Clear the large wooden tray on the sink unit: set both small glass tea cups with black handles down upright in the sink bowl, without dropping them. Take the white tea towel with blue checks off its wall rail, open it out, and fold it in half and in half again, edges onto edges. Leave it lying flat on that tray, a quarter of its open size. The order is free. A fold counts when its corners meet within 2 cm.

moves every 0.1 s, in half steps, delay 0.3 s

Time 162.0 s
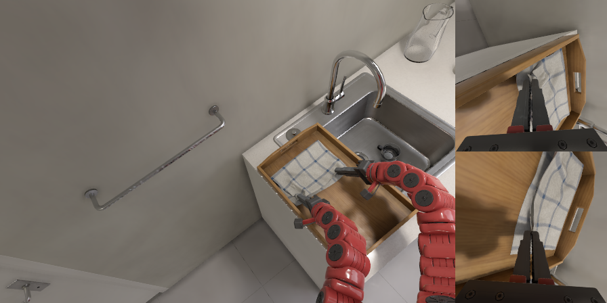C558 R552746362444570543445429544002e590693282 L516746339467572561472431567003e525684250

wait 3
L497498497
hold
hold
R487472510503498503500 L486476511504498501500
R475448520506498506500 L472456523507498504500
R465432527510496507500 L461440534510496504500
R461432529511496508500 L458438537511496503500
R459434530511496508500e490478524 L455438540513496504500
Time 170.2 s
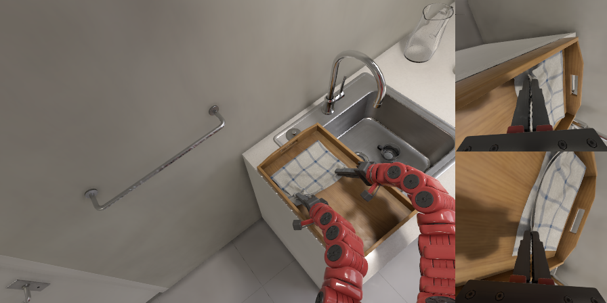C558 R552747361444570543444429543002e591694281 L515747341467570564468428562003e525685250

R496492501 L496492501
hold
hold
L499496499501500499497
R504490493 L503490491
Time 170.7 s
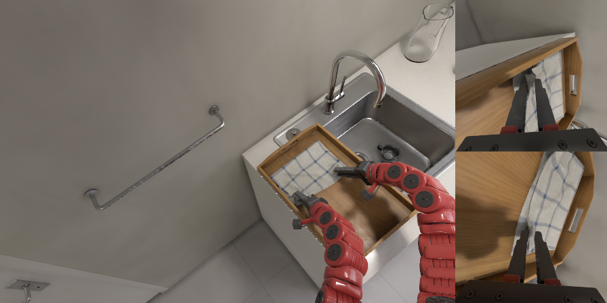C558 R552746362443570543445428543012e591693282 L515746341467570564469428562013e525685250

R514478486 L507478482
R521468479 L513468470500500500503
R527462473e531484483 L515464465
R530456473499498499505 L517456463500500500508
R530444473 L517446463
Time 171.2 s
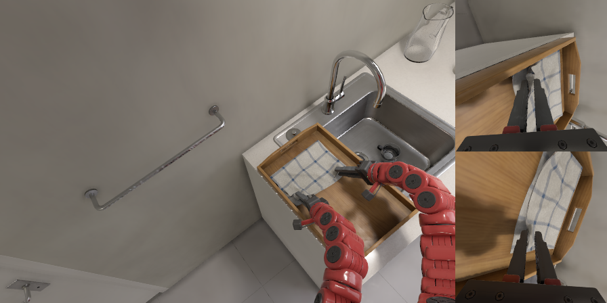C558 R553744361443570544445428542012e591693281 L516744340468569564468428562009e524686249

R530428476500500500512 L517428466500500500508
R525410477 L517410469
R522394480501500501508 L513396470499500501508
R521384481 L511386472
R517378486499498501507 L508380477501500501507
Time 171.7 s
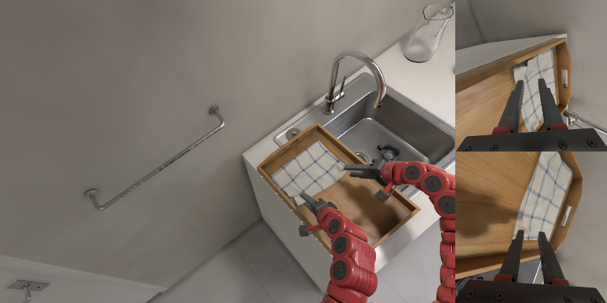C558 R559733356444570544444429543025e599688276 L519733332468570564468428562025e523688242

R514380489 L507380484
R508402491 L504404490
R506440494 L501442493499498501500
hold
hold
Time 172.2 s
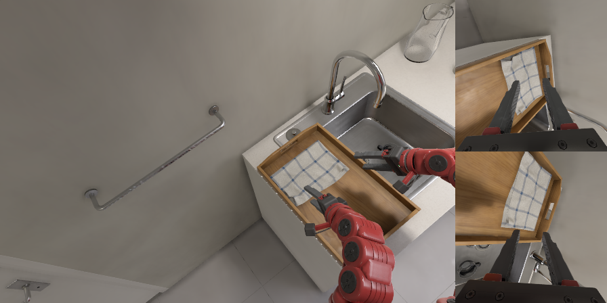C558 R563711353444570543444429543040e607677276 L521711328469569565469428562040e523681241

R497496497
hold
R494514506501504499488
R485546521499512496500
R476576536497518494476
R472592543494520494500e451528516 L499496499
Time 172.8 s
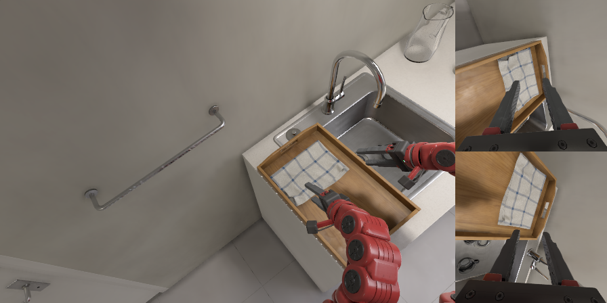C558 R563704352443570543444429543040e609674277 L522704327468570564469428562040e525677243

R473596544494522492488e446528520
R475594545494524492500
R476592541497522492495
R479588533497516494500
R483582526499510496500
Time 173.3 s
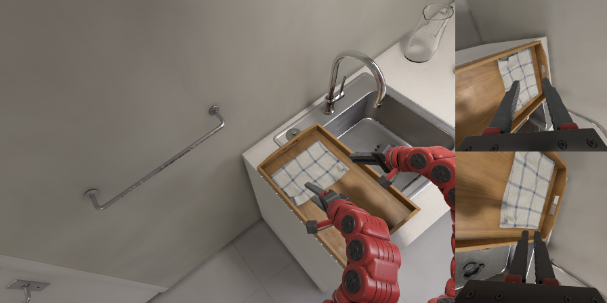C558 R560717359449573546447431550009e601679280 L522704328468570564468428562040e525677243

R487576518 L500498497
R492562511
R494548503
R497534500
R499526499501502499500
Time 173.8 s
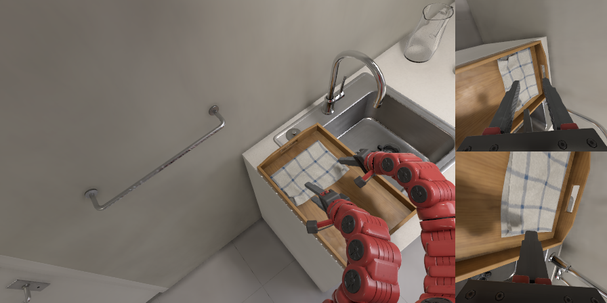C558 R555738368457576549451435558000e590686284 L522704328468570564469428562040e525677243

R499516499
R499508499
R500500497
R503498497
R507496496
